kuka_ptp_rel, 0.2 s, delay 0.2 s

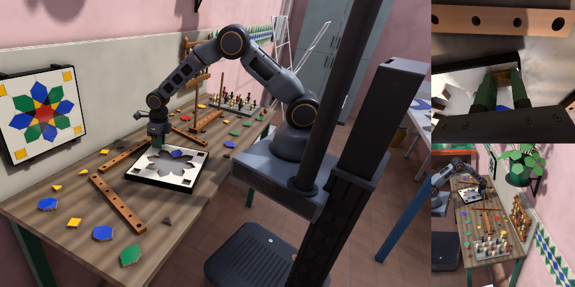R joints -29 48 90 0 41 1, 503 248 37, 0 0 -100, 47 -88 0, 25. Torso joints 510. Base. Camera -200 799 561, 52 -69 -50, -76 -64 10

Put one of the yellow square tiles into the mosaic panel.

GRIP(39.9)
